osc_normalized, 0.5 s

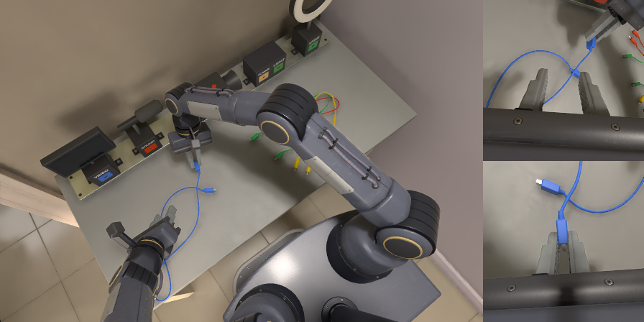R 522 71 75, -34 24 -91, 18 97 18, 11. L 406 213 173, 58 -43 -70, -15 -89 42, 37. Base. Camera 155 119 954, 31 -17 -94, -57 -82 -4

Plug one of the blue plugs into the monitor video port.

[-0.113, 0.320, 0.117, 0.543, -0.109, 0.021, 1.00, 0.075, 0.025, -0.125, -0.352, 0.047, -0.001, 0.33, 0.000, 0.000, 0.000]
